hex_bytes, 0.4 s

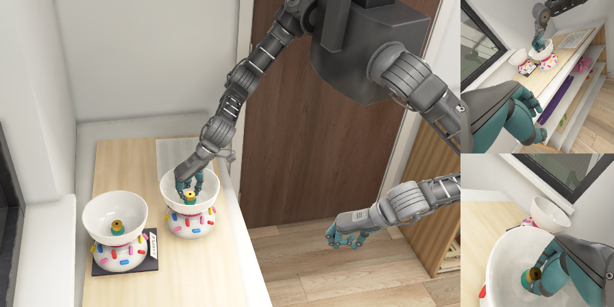R -79 1054 1095, 0 100 0, -89 0 -45, 13, tips 13 25 125, 16 63 125, 7 44 71, -10 41 62. L 340 971 846, 0 100 0, 97 0 -23, 30, tips 15 -25 124, 23 -69 126, 6 -69 125, -10 -40 66. Base. Camera 1183, 3 63 78, 100 -4 0

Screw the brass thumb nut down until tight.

800800800800800800CF577C7DA7F48788197FF800800800800800800800800800800800800B03800800800800800800800800800800800800800800800
